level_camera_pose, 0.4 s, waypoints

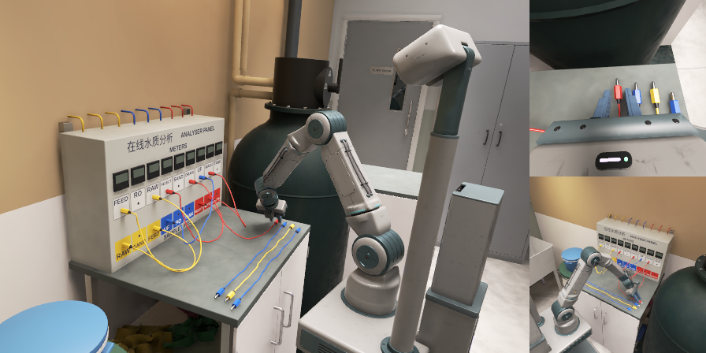R 85 578 1388, 25 77 60, 93 -2 -36, 25. Base. Camera 605, 2 28 96, 100 -7 0
R521645597525577560593498464025 B500500500

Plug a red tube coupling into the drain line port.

R522647598524577560593499464025
